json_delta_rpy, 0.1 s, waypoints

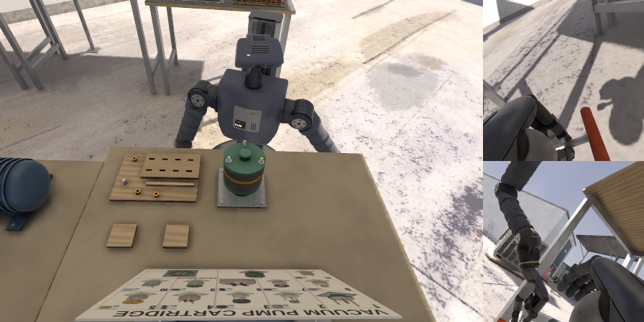R 353 38 346, 1 81 -59, 1 59 81, 38, tips 15 20 125, 21 73 125, 4 73 125, -12 74 122, -27 76 109. L 362 199 227, 5 -22 -97, -100 -1 -4, 0, tips 13 -36 124, 16 -53 126, 7 -45 63, -10 -43 56, -22 -42 51. Base. Camera 1024 144 1490, -65 -11 -75, -23 97 6

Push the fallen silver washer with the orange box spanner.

{"right": {"position": {"x": 7.8, "y": 31.2, "z": -6.5}, "rotation": {"roll": 0.9, "pitch": -0.1, "yaw": 0.4}, "thumb": {"thumb_x": 0.0, "thumb_y": 0.6, "thumb_z": 0.2}, "index": {"index_x": 0.4, "index_y": -0.2, "index_z": 0.5}, "middle": {"middle_x": 0.0, "middle_y": -0.8, "middle_z": 0.0}, "ring": {"ring_x": 0.1, "ring_y": -0.7, "ring_z": 0.7}, "little": {"little_x": -0.2, "little_y": -0.8, "little_z": 0.1}}, "left": {"position": {"x": 3.6, "y": -32.1, "z": 44.7}, "rotation": {"roll": -9.5, "pitch": 0.3, "yaw": 0.0}, "thumb": {"thumb_x": 5.6, "thumb_y": -25.3, "thumb_z": -10.7}, "index": {"index_x": 4.9, "index_y": 24.9, "index_z": -13.0}, "middle": {"middle_x": 0.0, "middle_y": 0.7, "middle_z": 0.2}, "ring": {"ring_x": -0.2, "ring_y": -0.3, "ring_z": -0.1}, "little": {"little_x": 0.7, "little_y": 0.9, "little_z": 0.8}}}
